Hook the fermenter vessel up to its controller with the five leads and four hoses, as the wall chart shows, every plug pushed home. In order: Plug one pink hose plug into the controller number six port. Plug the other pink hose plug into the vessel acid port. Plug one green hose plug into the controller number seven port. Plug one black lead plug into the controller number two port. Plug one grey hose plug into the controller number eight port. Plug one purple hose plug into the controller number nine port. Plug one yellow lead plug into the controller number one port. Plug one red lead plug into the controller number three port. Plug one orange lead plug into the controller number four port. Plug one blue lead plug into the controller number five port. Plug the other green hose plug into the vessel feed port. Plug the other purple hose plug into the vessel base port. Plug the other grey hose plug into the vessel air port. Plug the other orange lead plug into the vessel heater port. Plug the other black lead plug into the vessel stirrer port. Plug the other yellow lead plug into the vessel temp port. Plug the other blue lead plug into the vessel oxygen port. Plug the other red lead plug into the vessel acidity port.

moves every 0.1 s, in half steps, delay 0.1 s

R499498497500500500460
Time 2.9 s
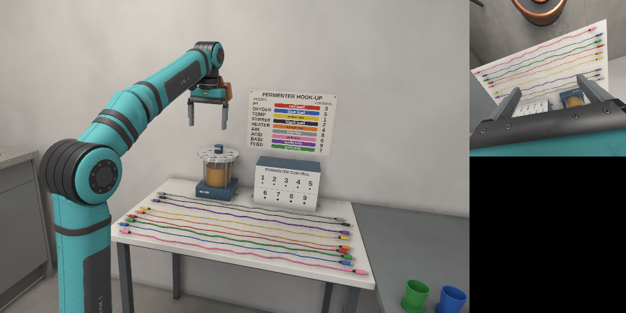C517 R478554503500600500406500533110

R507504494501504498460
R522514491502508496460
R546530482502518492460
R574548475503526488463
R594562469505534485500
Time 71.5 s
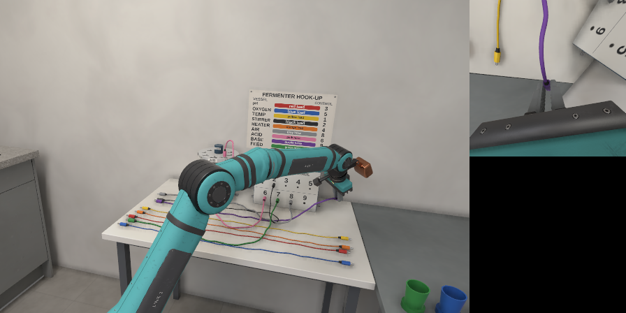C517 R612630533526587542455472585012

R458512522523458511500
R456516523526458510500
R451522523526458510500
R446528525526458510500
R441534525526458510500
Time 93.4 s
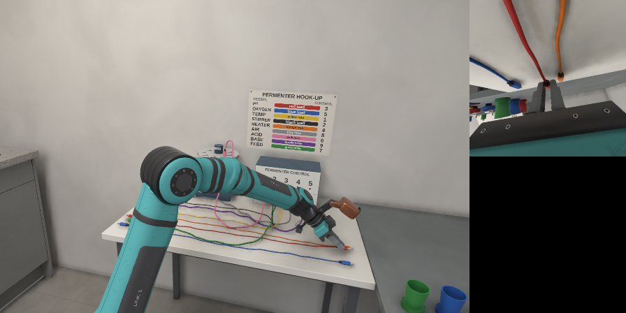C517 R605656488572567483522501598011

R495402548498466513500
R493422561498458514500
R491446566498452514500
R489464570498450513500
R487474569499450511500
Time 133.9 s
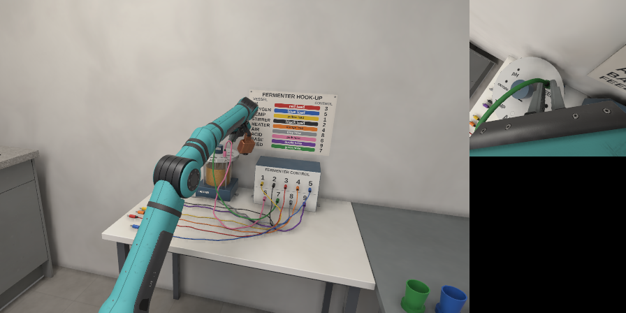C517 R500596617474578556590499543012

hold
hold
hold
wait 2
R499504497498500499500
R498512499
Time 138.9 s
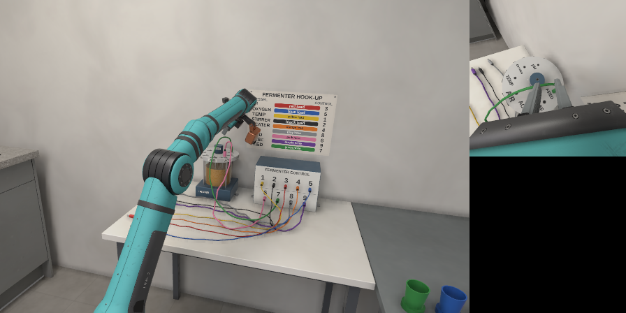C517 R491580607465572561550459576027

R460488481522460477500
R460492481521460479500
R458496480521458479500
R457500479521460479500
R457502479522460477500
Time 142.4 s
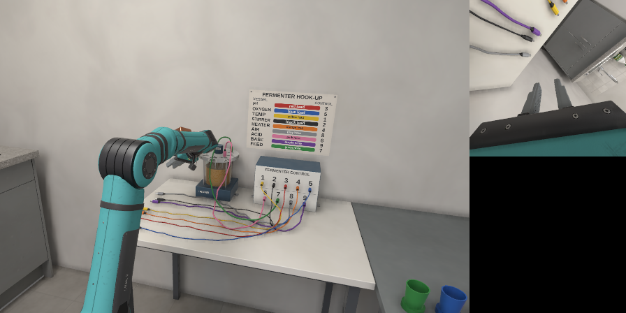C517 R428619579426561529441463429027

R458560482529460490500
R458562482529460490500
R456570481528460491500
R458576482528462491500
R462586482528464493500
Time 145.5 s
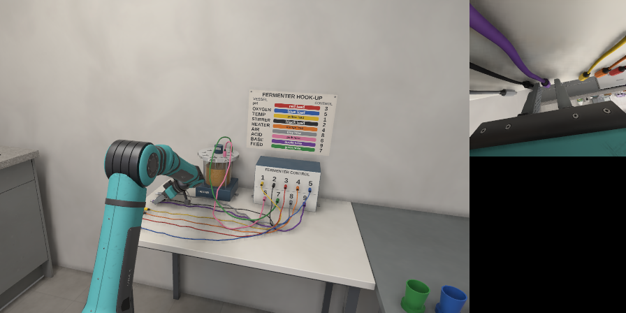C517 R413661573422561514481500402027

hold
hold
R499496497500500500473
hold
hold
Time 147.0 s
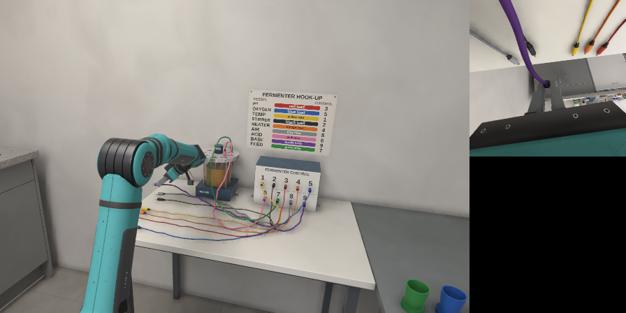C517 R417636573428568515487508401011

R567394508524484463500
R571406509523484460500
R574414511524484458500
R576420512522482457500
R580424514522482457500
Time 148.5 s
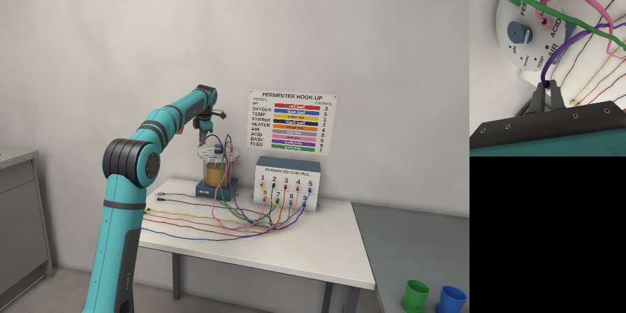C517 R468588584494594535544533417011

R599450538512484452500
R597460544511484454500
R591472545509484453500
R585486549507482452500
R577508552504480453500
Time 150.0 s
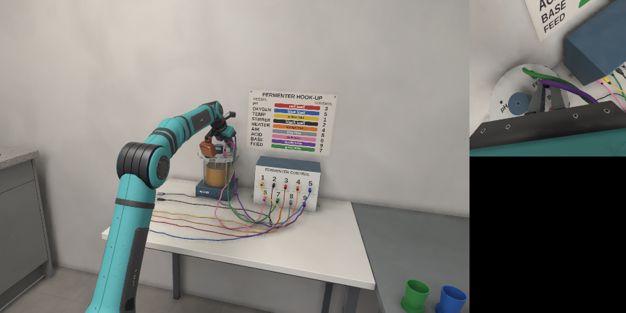C517 R500598605540578548577500436011

hold
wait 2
R499504497
R499512497
R499518497
R499518497
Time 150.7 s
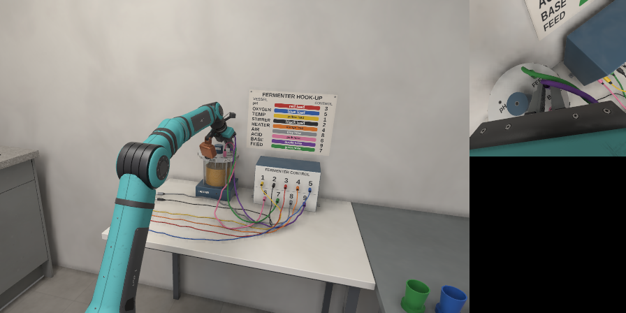C517 R500600605540578548577500436011

R499516497
R498518499
hold
R499512502500500500500
R500510500
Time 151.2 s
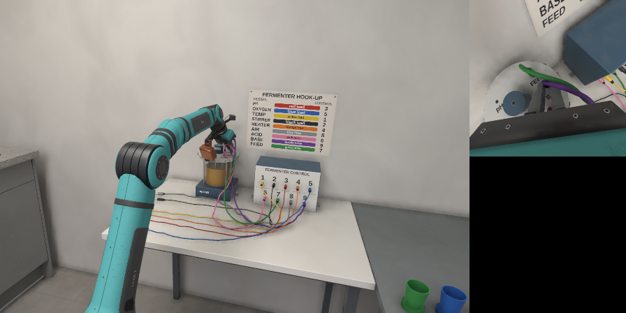C517 R500602605539578549577501436012

hold
hold
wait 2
R500504500
R500498500
R500496500
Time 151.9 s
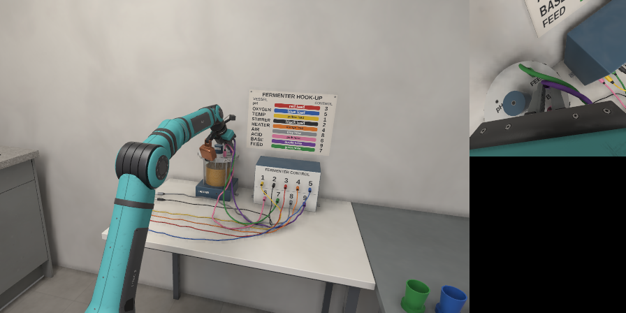C517 R500602605539578549577501436012

R500494500
R498488499
R498484499
R498482499
R501480498
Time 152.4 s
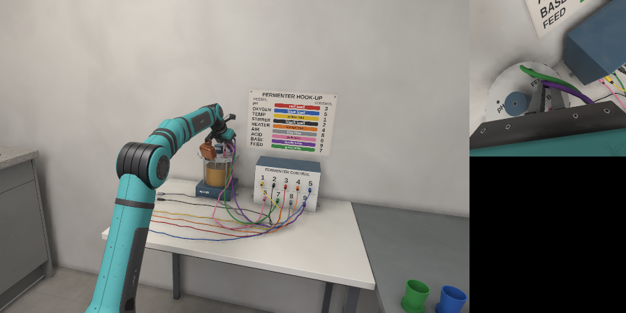C517 R500601605539579548577500436012

hold
R501488498
hold
hold
R499496497
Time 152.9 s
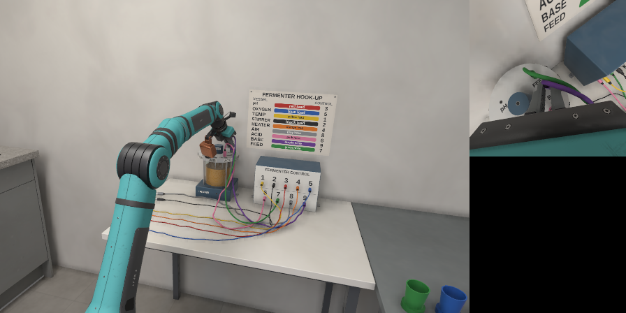C517 R500599605539578548577500436011

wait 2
R503480495501502503500
R502460490502504505500
R497432479505508513500
R487412467508512521500
R474410457510516531500
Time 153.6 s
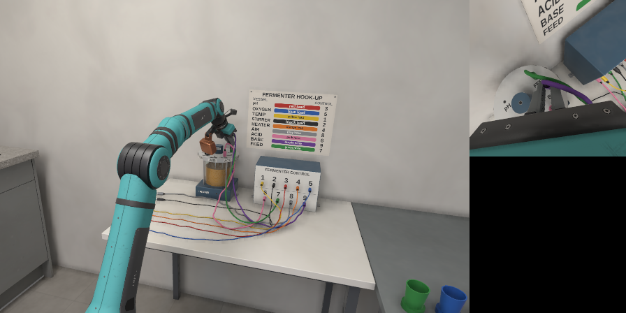C517 R500594604538579548576503435011

R461420451509520537500
R451444450509520542500
R442466450506518543500
R432488452503518546500
R424506451500516547500
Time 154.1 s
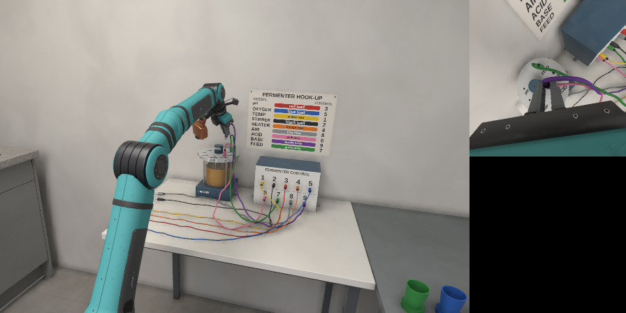C517 R492580596524584549563525426011

R419526455497516547500
R414538457496514547500
R412552461493514548500
R413560463491514547500
R414568466489514546500
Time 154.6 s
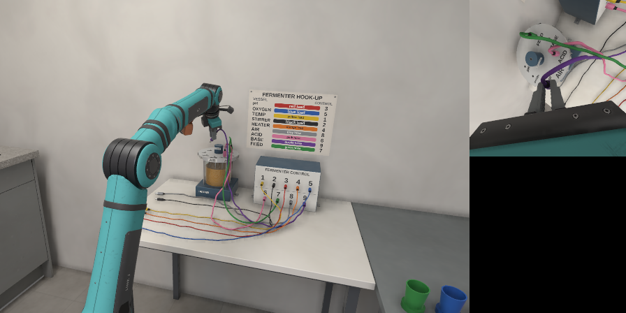C517 R476585587501589546543541420011

R415574469489516546500
R416576471488516545500
R417578474488516545500
R418582477486516544500
R420584478486518544500
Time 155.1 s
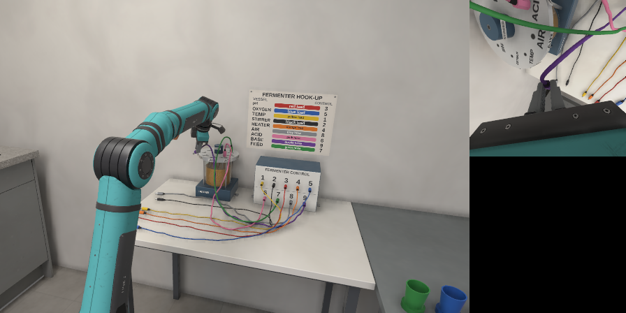C517 R459600581478588541520545413011

R422584478486518544500
R424582479484520543500
R424582482484520543500
R426582483483520541500
R428584484483520541500
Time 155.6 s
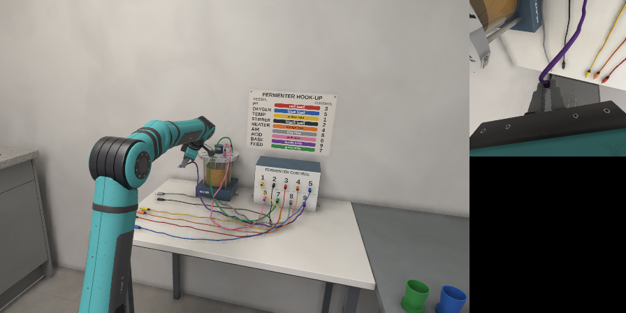C517 R443617578457582537495538408011

R430584484481520540500
R430586484479520539500
R429590486479522539500
R429596486479522539500
R432602485478522536500
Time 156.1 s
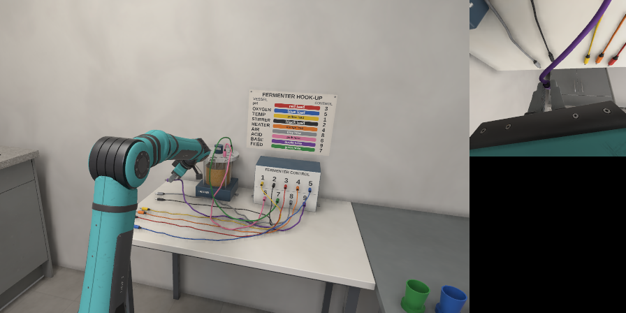C517 R429635575440572534472521406011

R442604488480520533500
R451602490484516525500
R468586494490510517500
R480564495494506508500
R491536496
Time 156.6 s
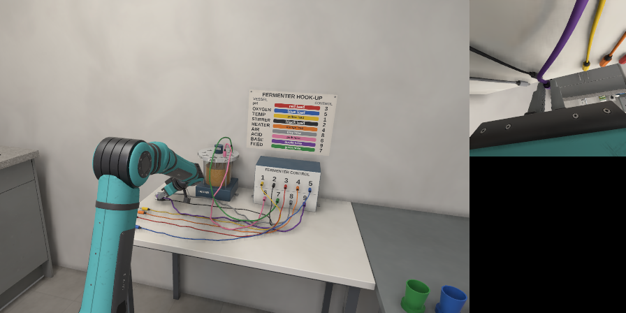C517 R417656573430563534458502409011

hold
hold
hold
hold
R501496498500500500515
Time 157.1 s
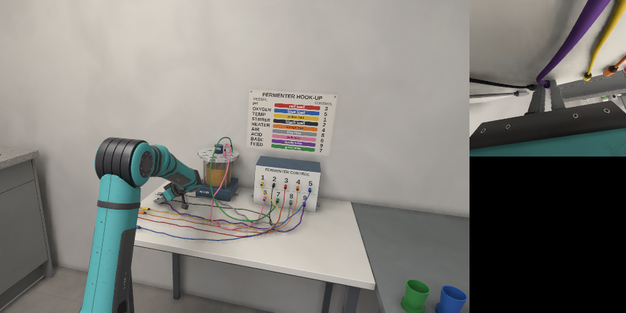C517 R416661573429562534457500410011

hold
hold
hold
R501494498
R501482498
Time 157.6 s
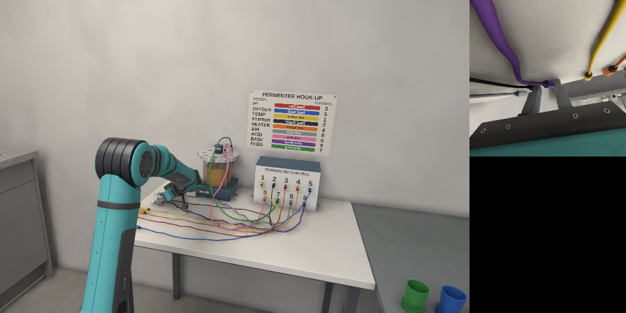C517 R416661573429562534457500410026

R499464497
R499438497497500496500
R500420496494500493500
R500430496495500491500
R499456497497500492500
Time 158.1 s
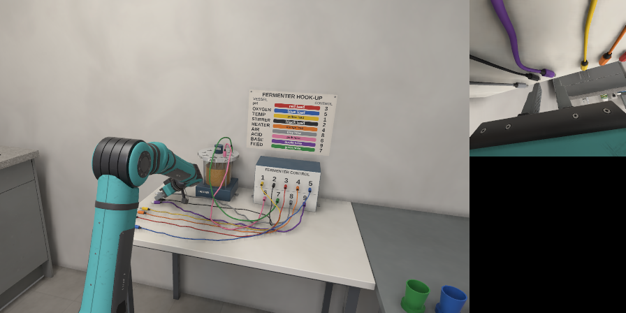C517 R416653573430564533457499410026

R498494499
R498516499
R499518497
hold
hold
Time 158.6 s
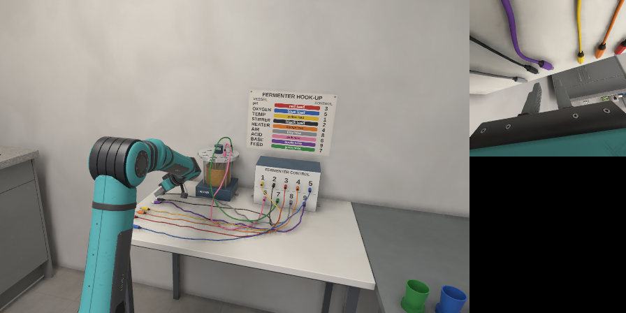C517 R416651573433567532457500410026

hold
hold
R501500498500494500500
R501504498500488500500
R501512498500480500500
R499516497500472500500
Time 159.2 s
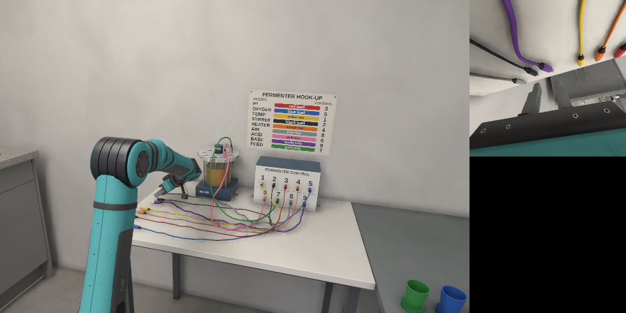C517 R416652573432567530460500408026

R497520496500466500500
R497524496500460500500
R499526497500458500500
R499526497500456500500
R499524497500460500500
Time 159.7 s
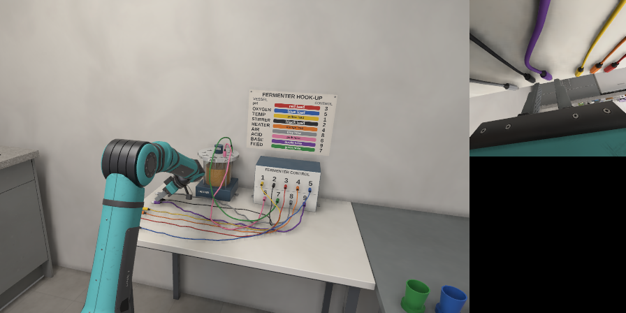C517 R415657572427567512484500401026

R498522495500462500500
R500516496500470500500
R500510496500478500500
R501504498
hold
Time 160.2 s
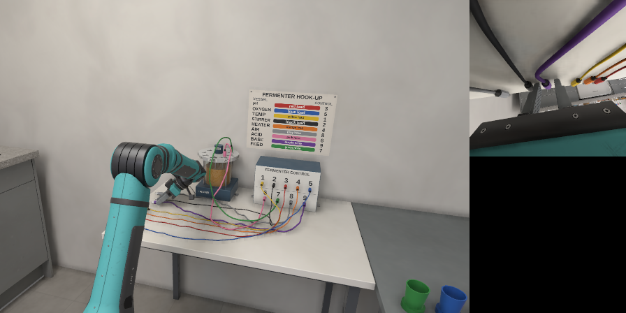C517 R415661572426567495507500400026

hold
hold
hold
R499498497500500500473
hold
hold
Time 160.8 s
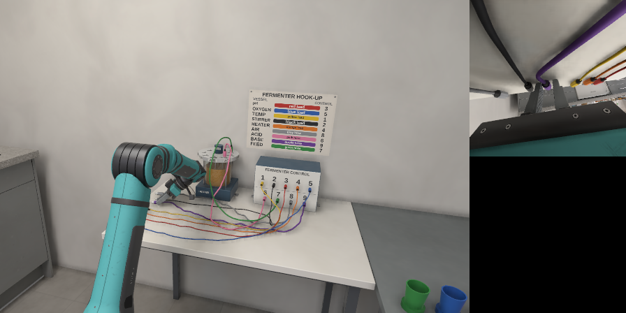C517 R415661572426567494508500400015

hold
R499486497
R500468496
R499438493501498498500
R502408490504498497500
R510382487509496491500
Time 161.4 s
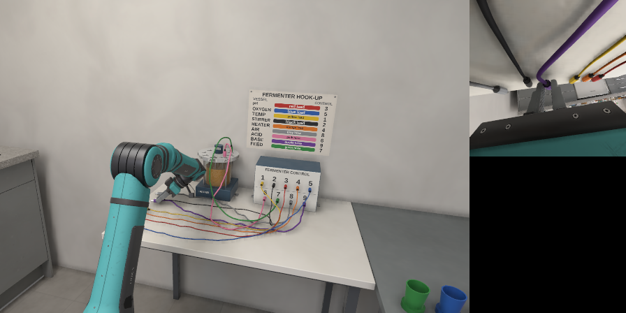C517 R415658572426567494508500400014

R519366487513494486500
R531360490519492478500
R545364493523490471500
R556376498527490466500
R564388500529488463500
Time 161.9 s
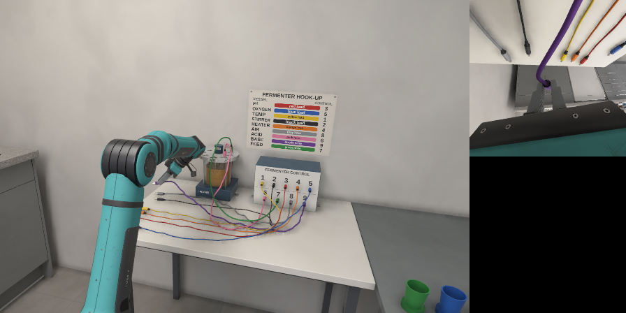C517 R419633570434575498513508401014

R569400504530488461500
R574408506529488458500
R579414511529488458500
R584418515529488458500
R586418519527488457500
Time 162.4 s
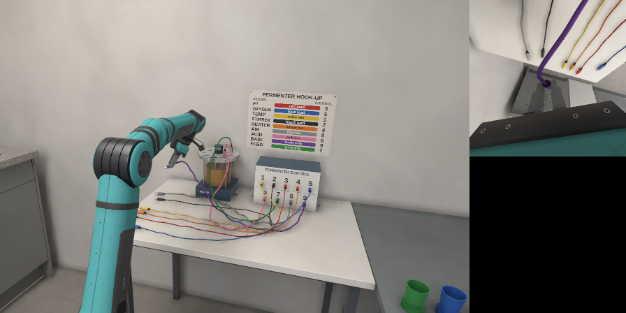C517 R433613571457590510525522406014

R592420521525488457500
R597420524525488457500
R602422528523488456500
R604422532523488456500
R607424535521488455500
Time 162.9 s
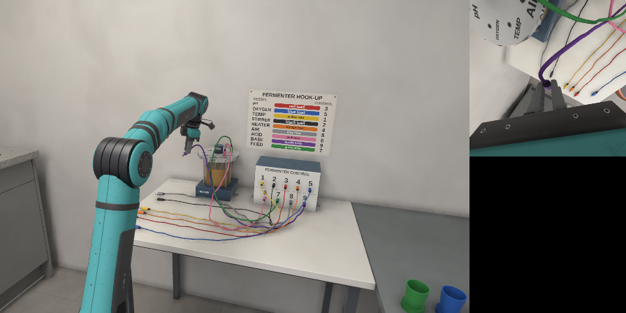C517 R452597576483596523541529414014

R612428540521488455500
R615434543520488452500
R615442548519488451500
R610450552519488451500
R607462555516488452500
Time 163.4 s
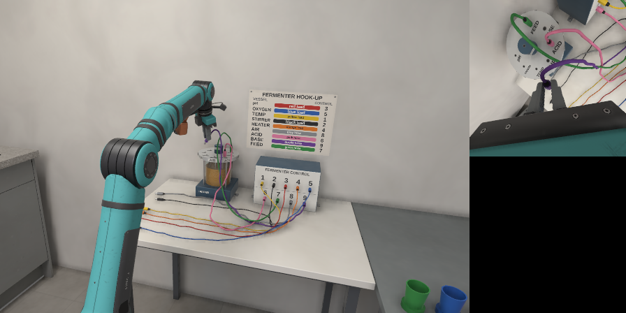C517 R474583584510593537557525422014

R602478560514486451500
R594504567512484452500
R584532571509482453500
R563564568506482459500
R541592557505484467500
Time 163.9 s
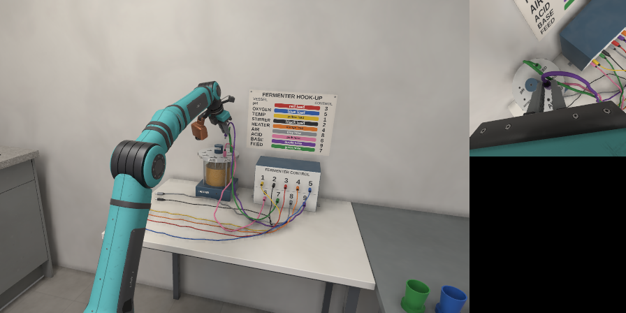C517 R495580596534581547571511430014

R521594541504488478500
R506582525502492487500
R499556511
R496530503
R498512499
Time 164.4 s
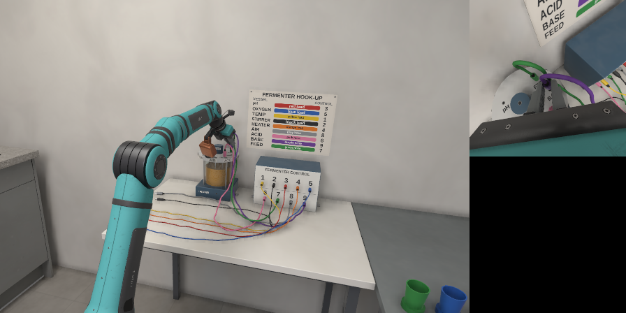C517 R500596605543574552577500436014

hold
hold
hold
hold
hold
R498506499504500502500
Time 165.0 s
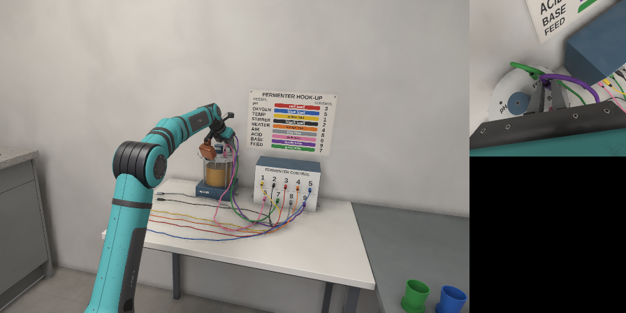C517 R500598605543574552577500436014

R498512499505500503500
R498518499
R501518498
R501518498
R500522500498500499500
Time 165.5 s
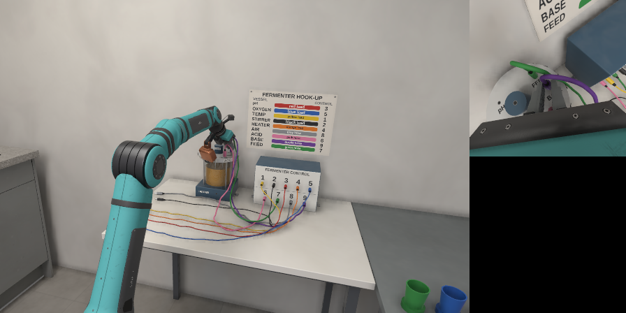C517 R500601605542574553577502436014

R499524502
R501530503496500500500
R502538505
R504544506492502503500
R506546507
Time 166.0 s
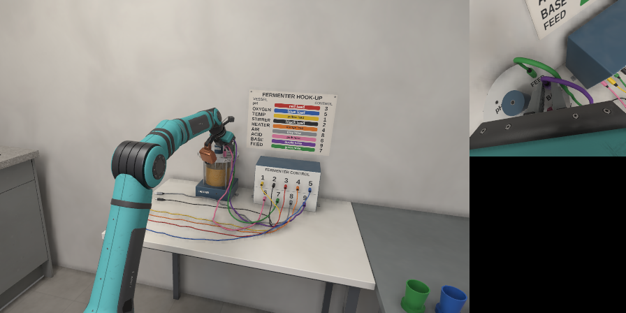C517 R500603605541574553578502437014

R505546509494502499500
R505546509494502499500
R505546509
hold
hold
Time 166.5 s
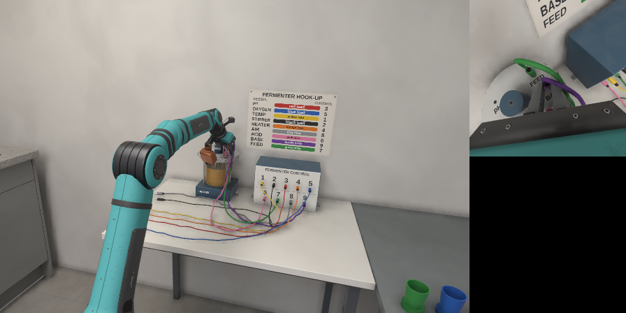C517 R500604605541574553578502437014

hold
hold
hold
hold
hold
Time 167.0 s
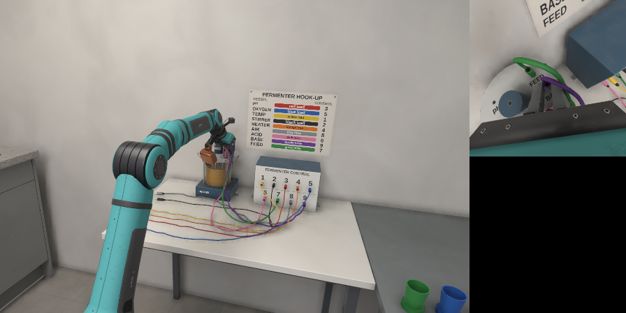C517 R500605605541574553578502437014

hold
R501518503498504499500
R499500497501504498500
R498502499
R500506500498502499500
R499514502
R501520503
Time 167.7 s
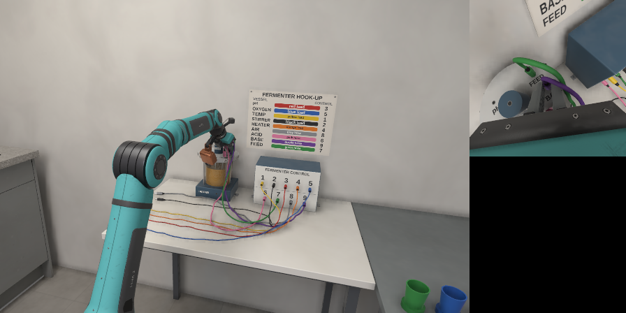C517 R500605605541575553578502437014

R500528504496502500500
R502534505
R501540507
R503546508493502501500
R502548510492502503500
hold
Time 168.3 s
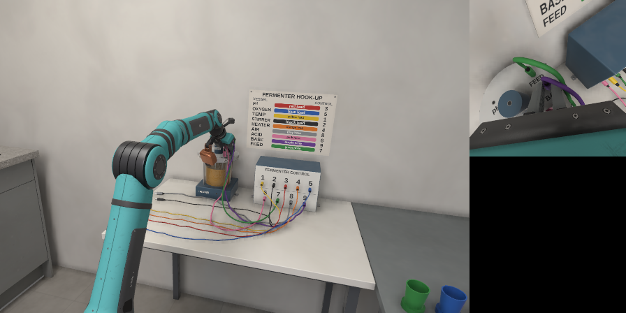C517 R500605605541574553578501437014

hold
R503548508
hold
hold
R501522503496502500500
R499498497498502499500
R499494497501502498500
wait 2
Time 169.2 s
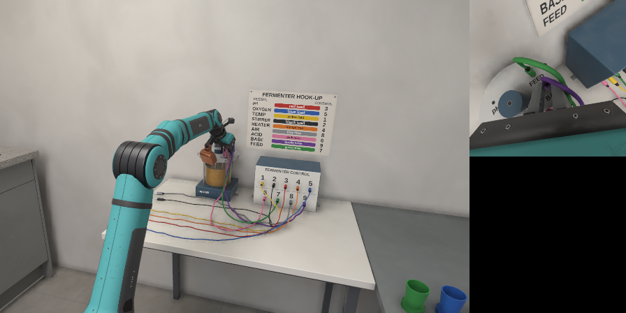C517 R500605605541574553578501437014

hold
R499492497501502498518
hold
hold
R499496497
R498494495
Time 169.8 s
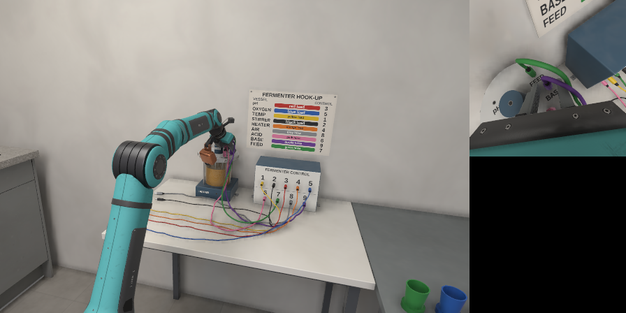C517 R500604605542574553577501437032

R494482490502502501500
R486462482
R473436467504504506500
R461414453505508513500
R447404439507514523500
